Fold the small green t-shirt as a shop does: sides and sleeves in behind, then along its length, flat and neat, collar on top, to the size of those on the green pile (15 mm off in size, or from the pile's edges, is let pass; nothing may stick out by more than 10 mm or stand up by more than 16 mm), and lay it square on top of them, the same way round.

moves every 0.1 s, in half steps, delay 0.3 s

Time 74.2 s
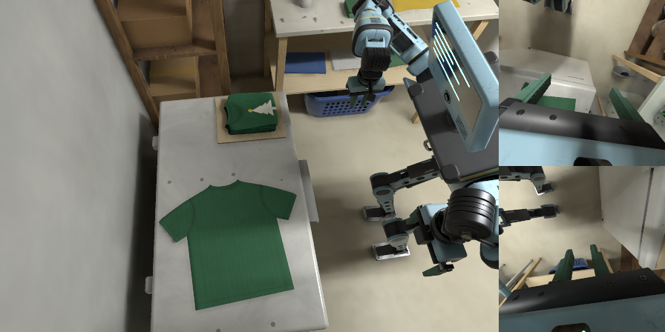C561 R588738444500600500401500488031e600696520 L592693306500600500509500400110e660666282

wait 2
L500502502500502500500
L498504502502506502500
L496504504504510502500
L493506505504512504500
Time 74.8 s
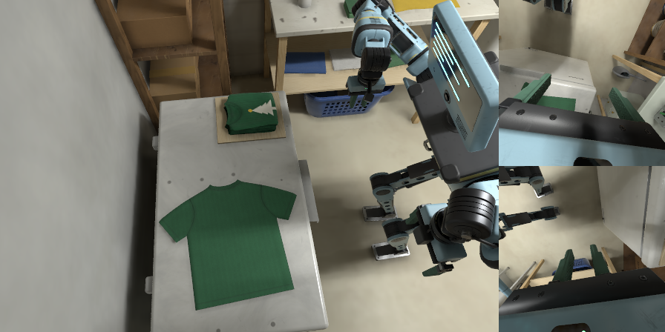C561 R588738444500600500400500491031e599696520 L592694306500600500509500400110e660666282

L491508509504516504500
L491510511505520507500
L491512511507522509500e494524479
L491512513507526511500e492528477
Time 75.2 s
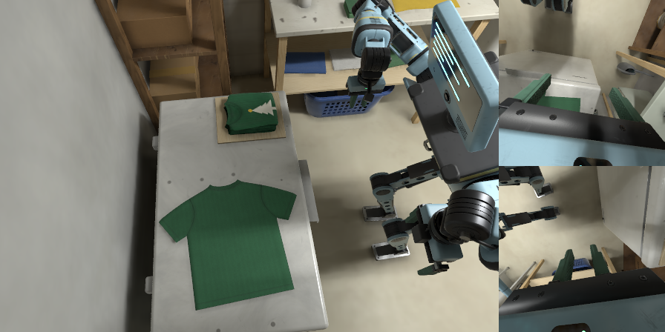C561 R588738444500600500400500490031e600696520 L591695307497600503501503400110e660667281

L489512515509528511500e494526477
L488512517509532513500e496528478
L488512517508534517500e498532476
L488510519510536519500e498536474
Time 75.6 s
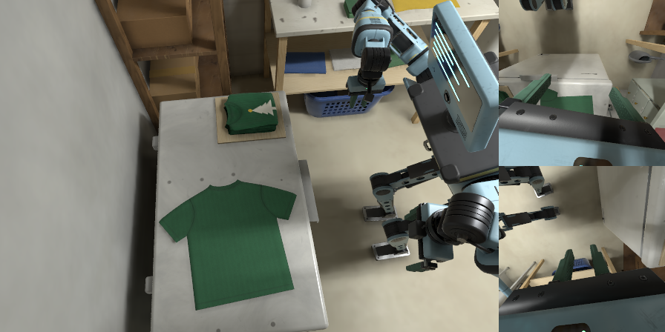C561 R588738444500600500400500490031e599696520 L589697310492599509482507402110e659672277

L490508519510538521500e498538474
L492508519510540525500e502542474
L492504519509540529500e505548472
L494500520509540531500e505550472
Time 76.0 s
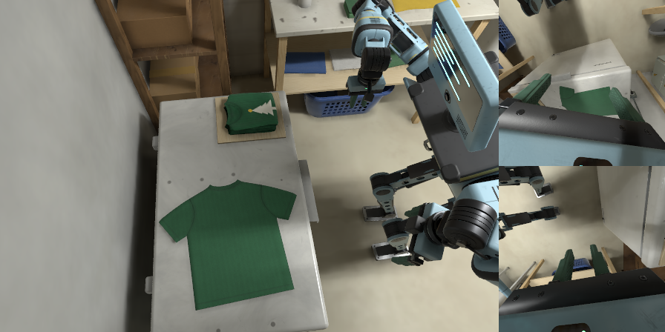C561 R588738444500600500400500490031e600696520 L586700314483597519455510411110e658679272

L496498518509540535500e506552474
L497494514506540539500e510556475
L501490510506540543500e514560475
L503484508504536547500e520560478
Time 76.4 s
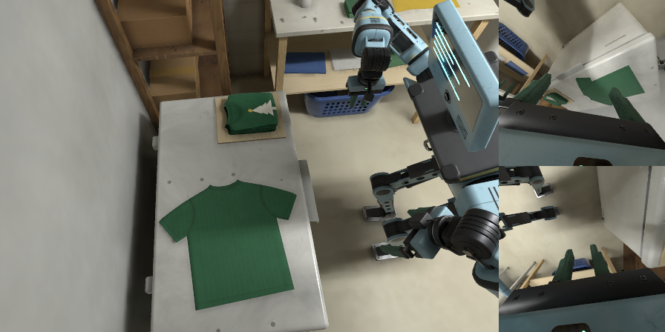C561 R588738444500600500400500490031e600696520 L585701319470589533429502430110e658689266

L508480505501534552500e524564480
L510480497497530554500e530570481
L510500477496516544500
L505546452499490514500
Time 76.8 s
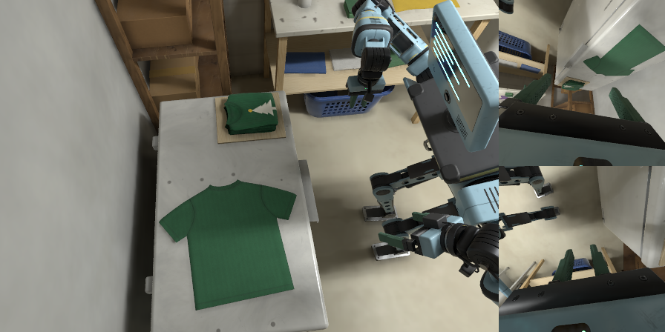C561 R588739444500600500400500490031e599696520 L585698321453574547415475453110e662701261

L500592434506466482500
L500618432509454467500
Re500500500 L506624438512450463500e524570500
L509620451512454463500e516570504
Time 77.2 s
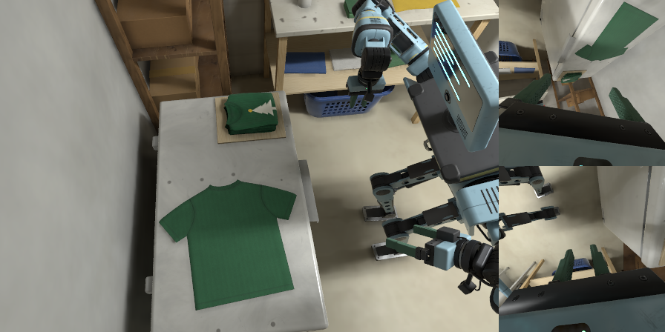C561 R588738444500600500400500490031e599696520 L587703313439564547421457456110e669717258

L509602469507468473500e505562507
L503568492499492486500e495540506
L495532512492514499500e486520503
L490512521487528509500e478512502
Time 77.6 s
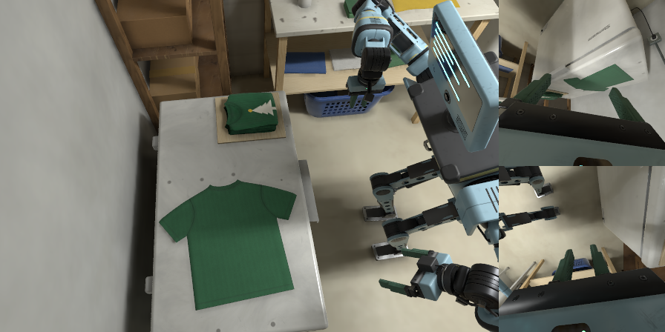C561 R588738444500600500400500490031e600696520 L588730301444576533433482428110e675733258

L488506525487532511500e478512500
L488506525487532511500e478508500
L488506525487532513500e478508502
L487504527487534513500e474508502
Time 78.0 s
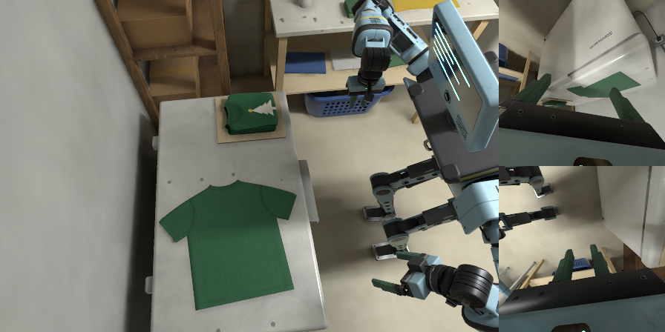C561 R588738445500600500400500490031e600696520 L587737304448578534425477438110e673740258

L487502529485534513500e470506501
L489502531485534513500e472504501
L489502531485534515500e476502502
L489502531485536515500e474500502
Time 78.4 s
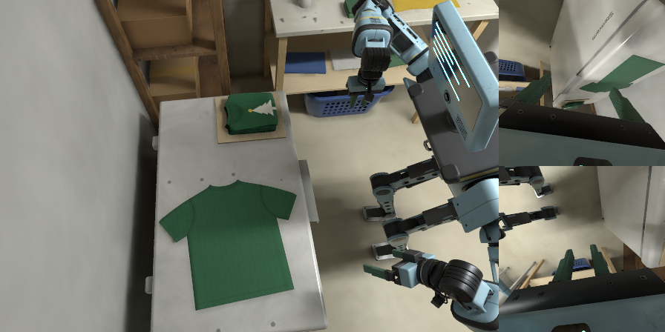C561 R588738444500600500400500490031e600696520 L584738310450577539415464461110e667741259

L489496533484538517500e472500501
L492476543488546525500e468502503
L501446554495556536500e467504505
L510424559500562544500e474506504
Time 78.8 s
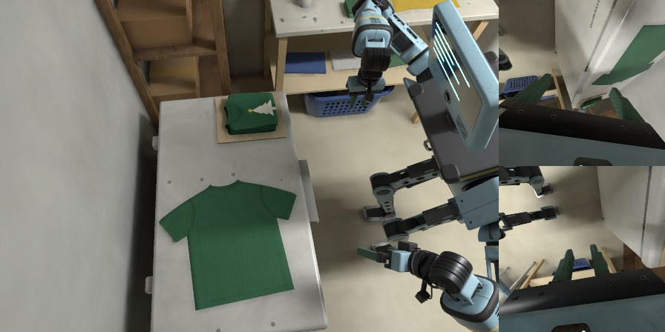C561 R588738444500600500400500490031e600696520 L581739317453577543413452491110e661741259

L517414558503560551500e473504506
L523410558505558553500e469506507
L525416557508554547500e463504509
L515448554510538521500
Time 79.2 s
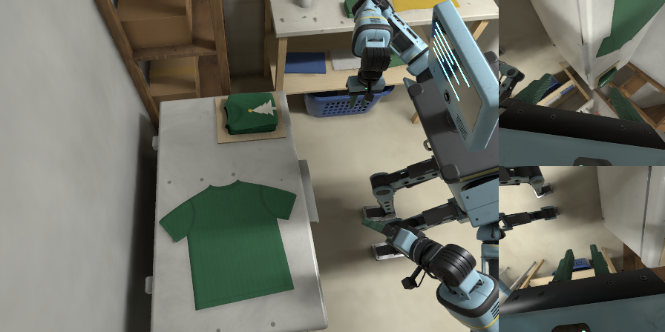C561 R588738444500600500400500490031e600696520 L582726328454565560435429527110e654741260

L495492548509514485500
L484518543507500465500
L482526542502496458500
L486526543498496458500
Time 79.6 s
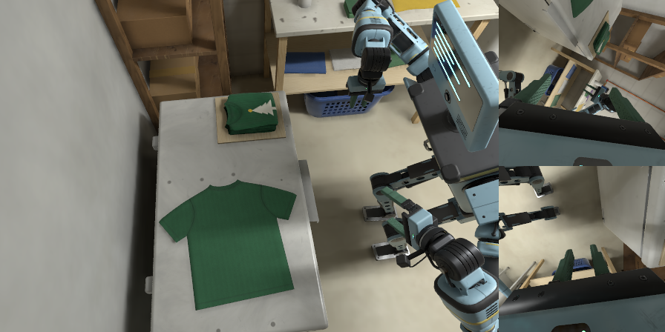C561 R588738444500600500400500490031e600696520 L586712341463551578464415539110e645742262

L488526543494494461500e448484521
L490526541491492465500e454476522
L492526541487490467500e454476522
L492526539485490466500e453470526
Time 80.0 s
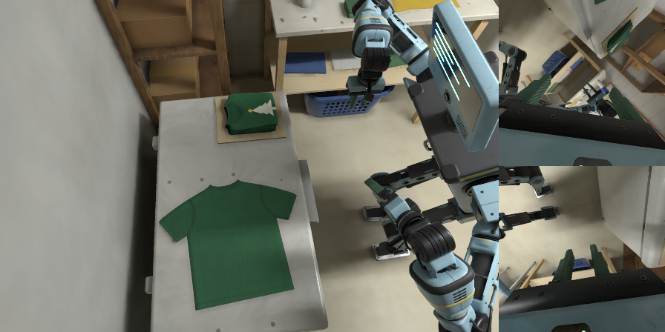C561 R588738444500600500400500490031e600696520 L582717350479560577439430537110e631741267

L495524536483490470500e455466528
L495524532480488474500e462464524
L495524528478486476500e463460527
L496522524476484478500e467460525
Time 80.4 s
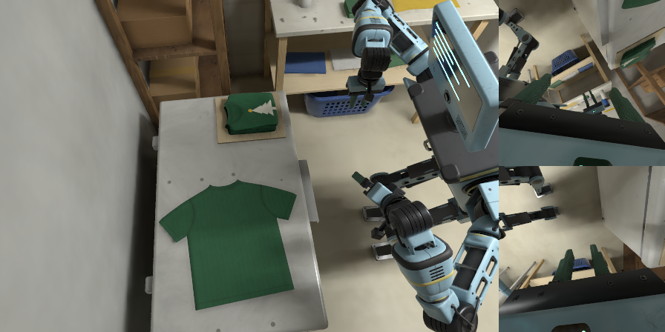C561 R588738444500600500400500490031e600696520 L580724360492573568419456538110e618733274

L496522522476484480500e469458527
L496522518476484482500e473460526
L497520514475482486500e478460524
L495520510477482490500e482464522
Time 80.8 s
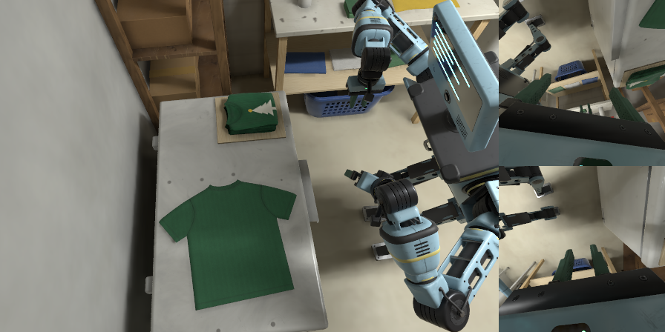C561 R588738444500600500400500490031e600696520 L579729365498584555409475534110e613726278

L495518506477482490500e484466521
L496516502477482492500e484464523
L494514501478482494500e488464523
L494510499478482496500e492464517
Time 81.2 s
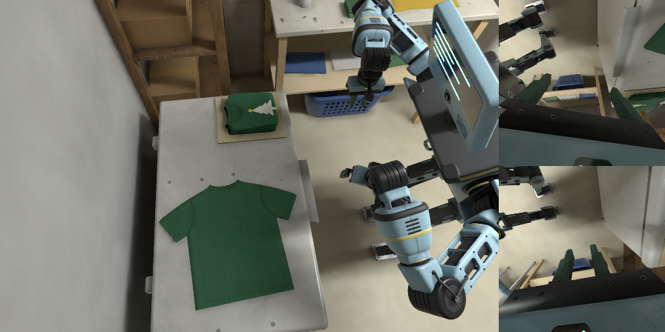C561 R588738444500600500400500490031e600696520 L578733368501592539404491525110e607718284

L494512495480484496500e492468519
L494510495482484496500e494470518
L494508495482484498500e494472518
L495506493484486500500e496474516
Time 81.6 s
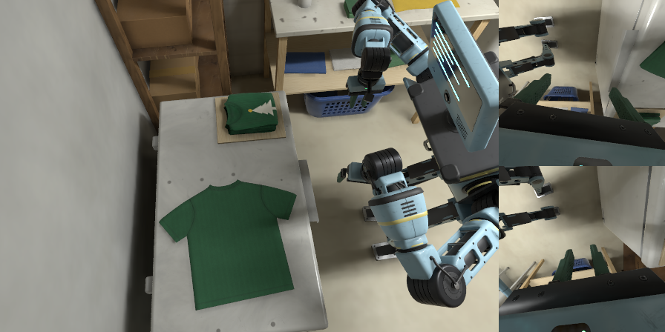C561 R588738445500600500400500490031e600696520 L577736368502597522401499512110e605710288

L495504493486488501500
L495504493488488501500
L495504493490490501500e499484510
L497502494492492499500
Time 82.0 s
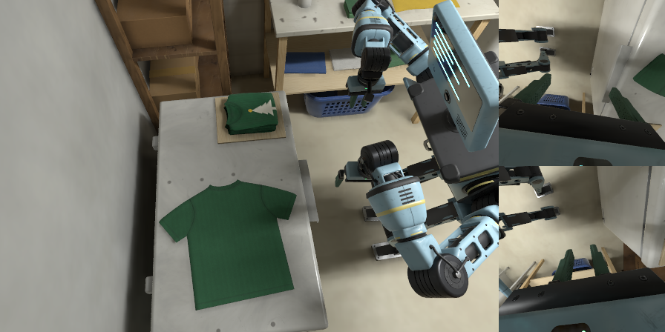C561 R588738445500600500400500490031e600696520 L576738367501600510400501500110e604704292

L498500496492494499500
L498500498494496501500e499490506
L498500498498496502500
L500500498498498500500
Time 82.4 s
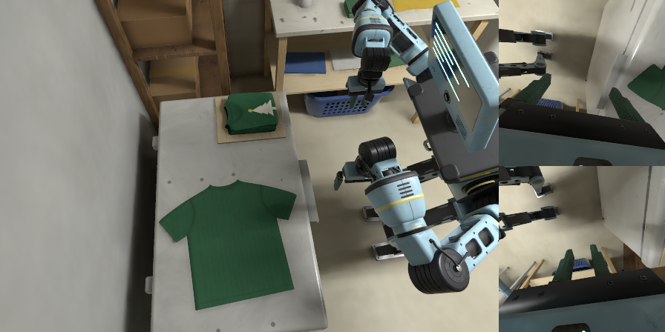C561 R588738444500600500400500490031e600696520 L575738365501600502400501493110e603701294

hold
L500500500500500500500
hold
hold
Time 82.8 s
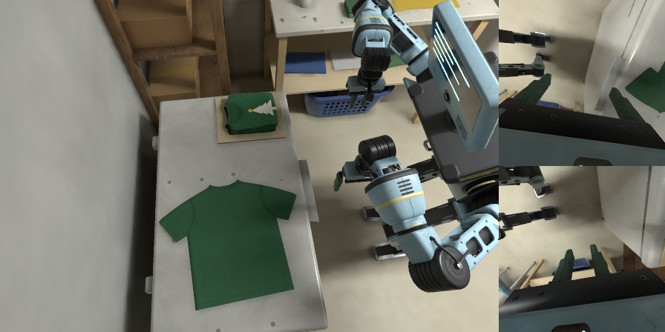C561 R588738444500600500400500490031e600696520 L575738365500600500400500491110e603699295

B501501500
B505504501
L498502500 B511509503
B518515505
B524520506
B529524507
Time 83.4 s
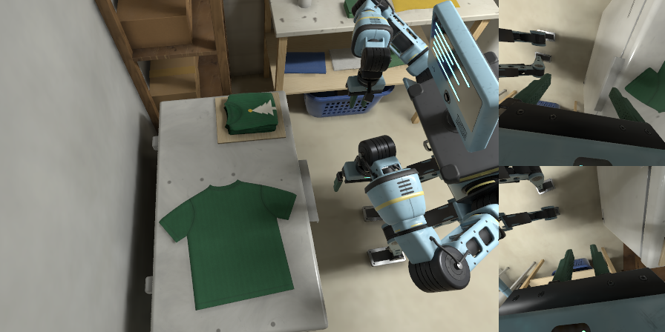C561 R587738444500600500400500490031e599696519 L574738364500600500400500490110e602699294

B533527509
B537531510
B540533510
B542535510
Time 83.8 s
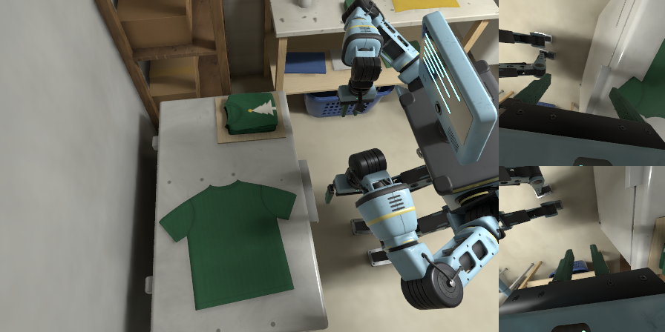C561 R577738433500600500401500489031e588696509 L566738353500600500401500489110e595699284

B543536511
B544536511
B543536511
B541535511
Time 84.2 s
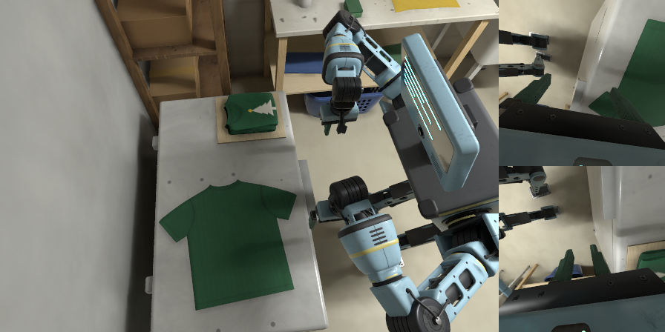C561 R560738413500600500401500485031e568696489 L551739333500600500401500486110e583699265

B539532510
B535529509
B531526508
B526522507
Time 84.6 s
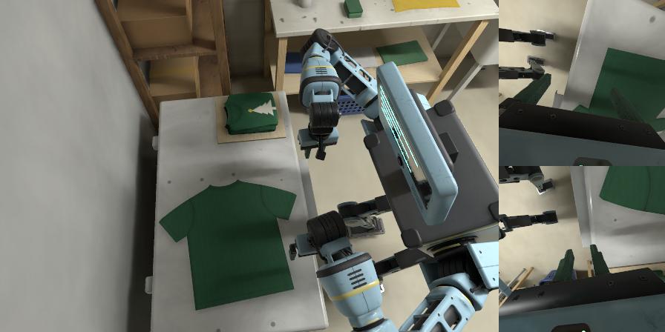C561 R543738391500600500402500482031e548696468 L536739311500600500402500482110e571699244

B522518506
B516513504
B509507502
hold
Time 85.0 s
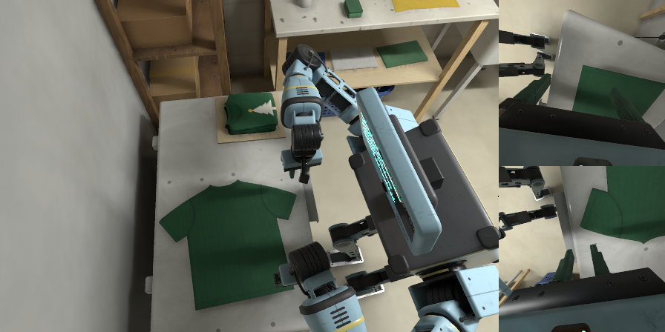C561 R530738374500600500402500480031e534696451 L526739294500600500402500480110e562699228

hold
hold
hold
hold
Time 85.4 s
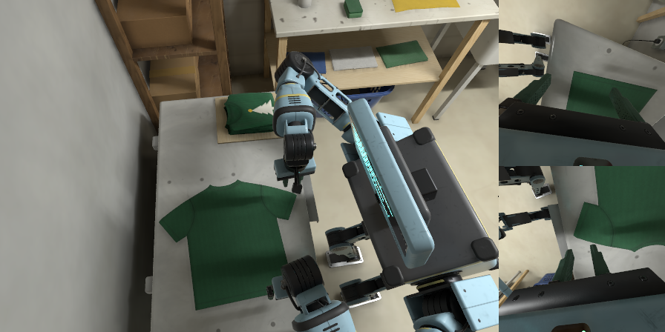C561 R526738369500600500402500479031e529696446 L522739288500600500402500479110e559699223

E500510
E500535
E500568
E500595
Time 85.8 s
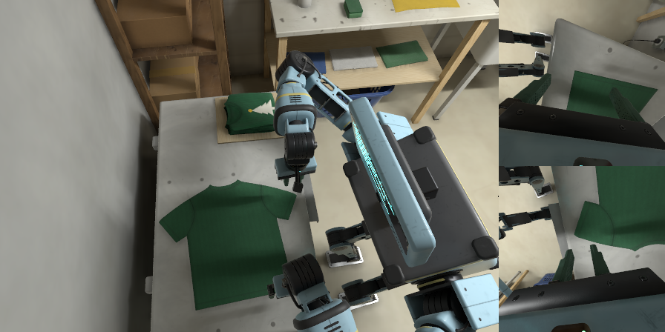C561 R526738369500600500402500479031e529696446 L523739289500600500402500479110e559699223

E500607
E500598
E500572
hold
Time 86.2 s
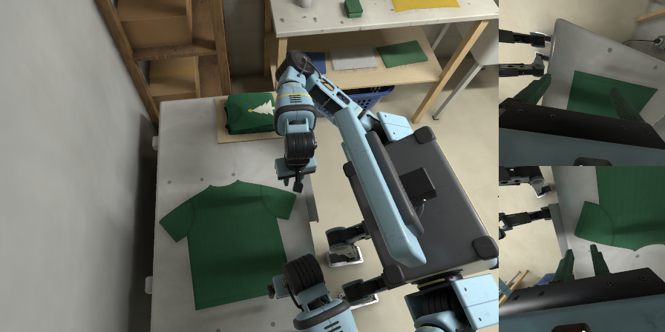C561 R526738369500600500402500479031e529696446 L523738289500600500402500479110e559699223

hold
hold
hold
hold
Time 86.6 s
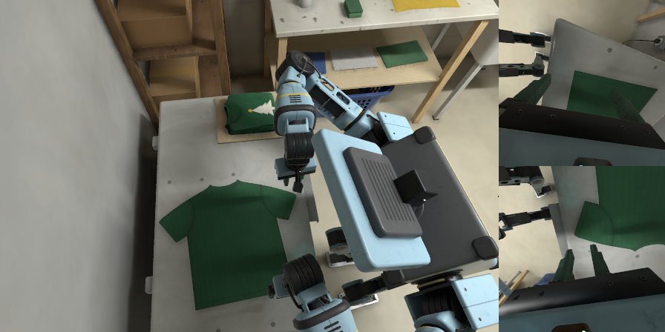C561 R526738369500600500402500479031e529696446 L523738289500600500402500479110e559699223

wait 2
R500510500 L500510502500500500471
R500520498 L499520506500500500463
R500526498 L498526508
R503530497 L498530508500500500475
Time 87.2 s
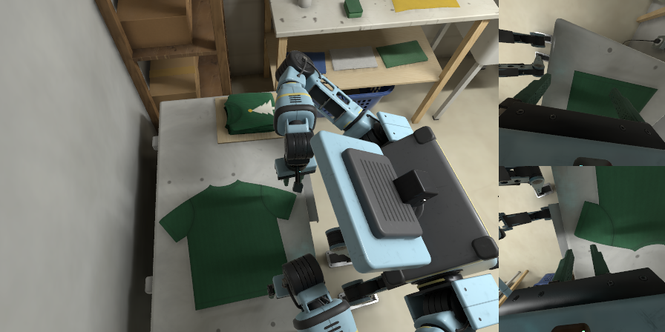C561 R526739369500600500402500479031e529696446 L523739289500600500402500479110e559699223

R503536497 L498534508
R501538496 L498538510500502500492
R501540496500502500500 L497540512
R502540498 L498542510500500500491
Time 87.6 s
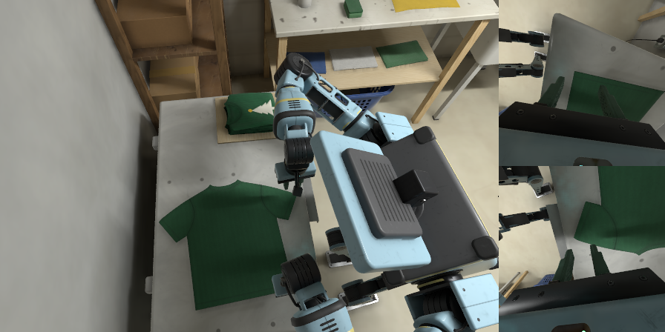C561 R527745369500600500402500479031e528699446 L522745290500600500402500479064e558702223

R503540497e496512499 L498540510e491512502
R503538497e496510501 L498538510502500500492
R501536496 L498534510
R500534498 L498532508500502500491
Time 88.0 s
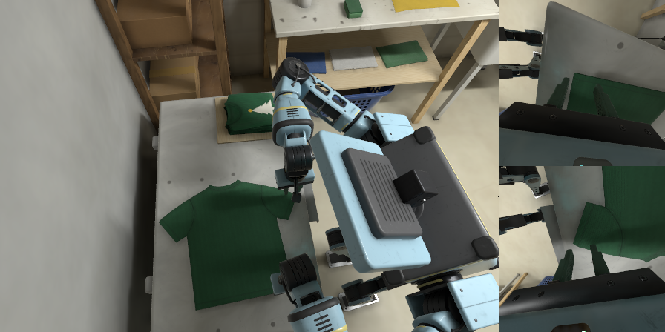C561 R527754368500600500402500480031e526703445 L522754293500600500402500479047e555706224

R502528498 L498528508
R502520498 L499522506
R500512498 L500512502
R500504500
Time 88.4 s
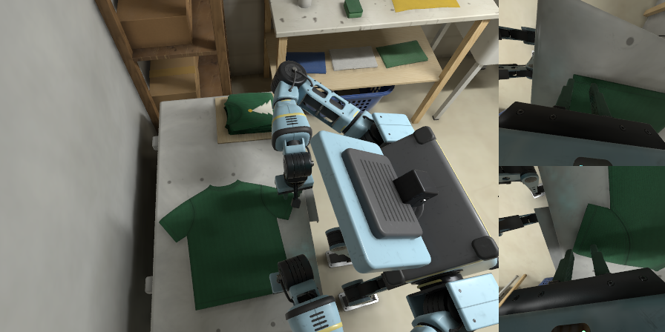C561 R527762367500600500402500479031e525706445 L521762295500600500402500480030e554710225

L500500500
hold
hold
hold
R498502498 L500502500
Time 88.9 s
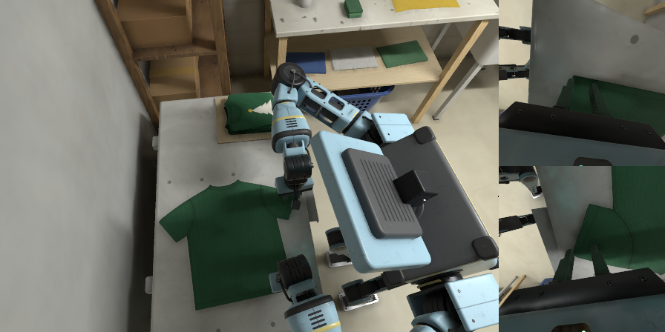C561 R528764367500600500402500480031e524707445 L521764295500600500402500480030e553711225

R498506498 L500506500
R497508497 L500510500
R497510497 L498510502
R497510497 L498510502
R497510497 L500510500
R498510498 L500508500
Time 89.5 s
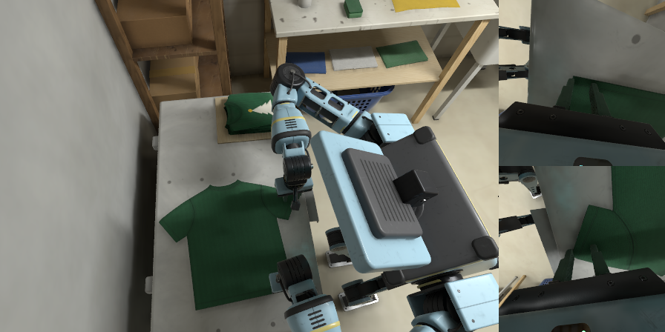C561 R527765367500600500402500480031e524708444 L521765295500600500402500480030e553712225

R498508498 L500506500
hold
hold
hold
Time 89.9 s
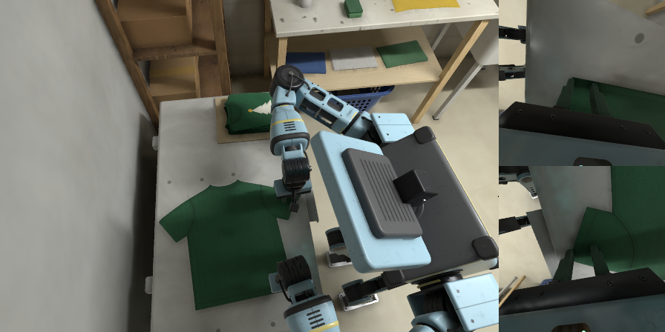C561 R527767366500600500402500480031e523709443 L521767295500600500402500480030e553713225

R498502500500500500495 L498502500500500500496
R496502499500500500490 L496502499500500500491
R496504499 L496502499
R496502499500500500497 L496502499500500500497
R494502499 L494502499
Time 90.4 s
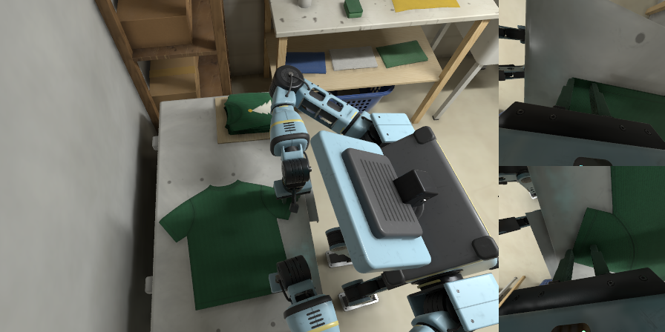C561 R526767366500600500402500480027e523709443 L521768295500600500402500480026e553713225

R494504499500500500496 L494502499500500500496
R494502501 L494502499
R496502501500500500496 L496502499500500500497
R494504499 L496502499
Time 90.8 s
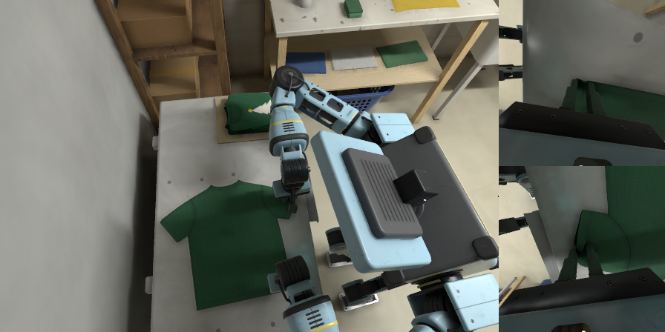C561 R525767366500600500402500480019e523709443 L520768295500600500402500480018e553713225

R494502499500500500497 L494502499500500500497
R494502499 L494502499
L496502499
hold
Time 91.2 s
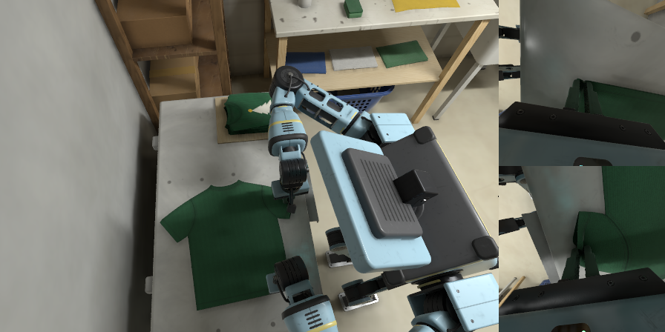C561 R524767365500600500402500480011e523709443 L519768295500600500402500480011e552713226

L498502500
R498504500500500500495 L498502500500500500495
hold
R498502500 L498502500
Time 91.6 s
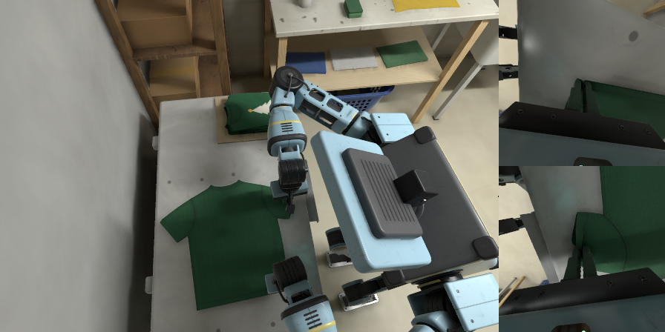C561 R524767365500600500402500480006e523709443 L518768295500600500402500480006e552714226

hold
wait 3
R496484499e502488498 L498496500
R494466499e506476501 L498488500
R492458498 L498484500
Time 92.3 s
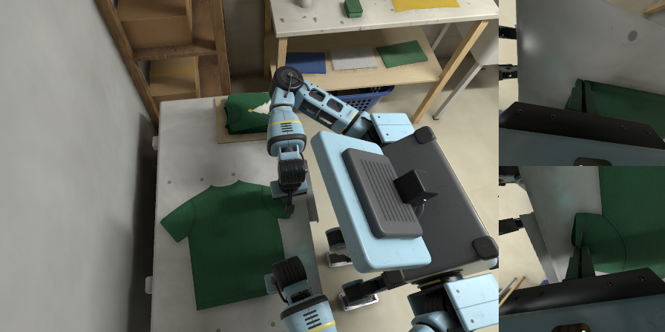C561 R523767365500600500402500480002e523709443 L518767295500600500402500480004e552714226

R488460497500500498500 L496484499
R482464496501500496500 L494486499501500496500
R478466495501500494500 L492488498502500492500
R475466495502500492500 L492488498503500488500
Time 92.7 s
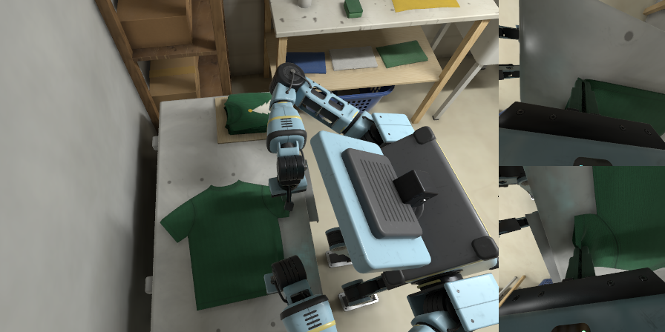C561 R522759365500600500402500480002e524705443 L517765295500600500402500480004e552712226

R471468494502500492500 L492488500503500486500
R466470495502500490500 L490490500503500486500
R464474494502500490500 L488492497503500486500
R461478492502500490500 L489492496503500486500e492496510
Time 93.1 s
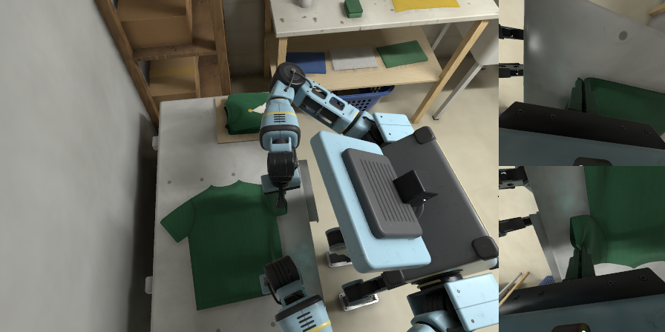C561 R517752364505600501402505480002e523703441 L516762294507600502402507480004e552712227

R459480489502500490500 L488492497503500486500
R459484491504500493500e489490473 L486492497501500488500
R457488493504500493500 L486496497501500486500
R453490490502500490500 L486498497503500486500
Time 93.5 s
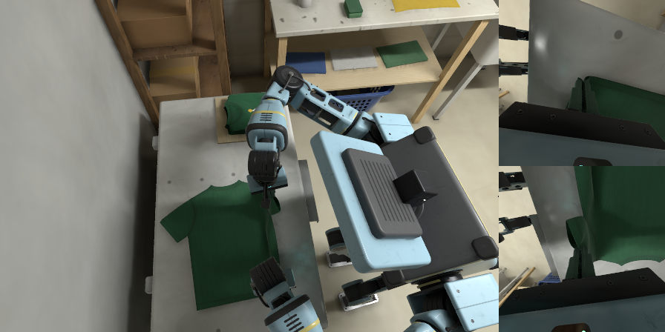C561 R509747362513599502403513480002e521702436 L514760294517598504403518481004e550712230

R453496490502500490500 L486498497503500486500
R453498490502500492500 L486498497503500486500
R453502492502500492500 L486500497503500486500
R455506492502500490500 L486500497503500486500
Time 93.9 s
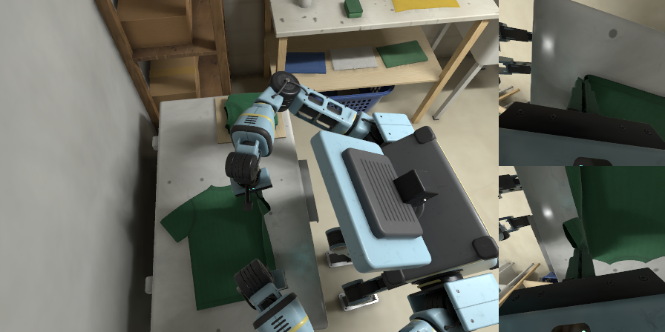C561 R499744360520598504404520480002e518701430 L510759293527596506406528481004e548713233

R457508491502500490500e490498461 L488502499501500488500
R475506495e495492474 L492502498500500492500
Re499496494 L498500500500500498500
hold
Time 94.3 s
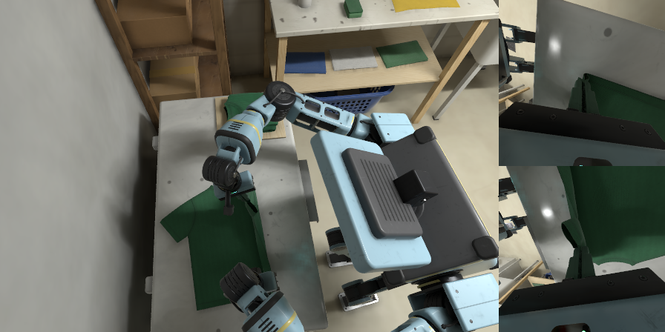C561 R488745358527596506406528481002e515703422 L507759293538592508409538482004e545715237

R500500500 L500500500
hold
hold
hold
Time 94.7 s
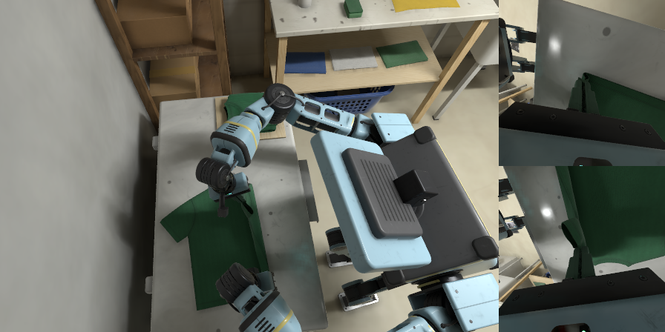C561 R486745358528596506406529481002e514702418 L507759293539592508410540482004e544715239

hold
hold
hold
hold
hold
